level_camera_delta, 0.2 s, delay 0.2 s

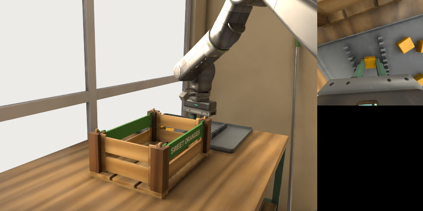R 150 310 954, 0 100 0, -75 0 66, 31. Base. Camera 331, 0 22 98, 100 -2 0

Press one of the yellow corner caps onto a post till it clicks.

R499485500500500500470 B500500500
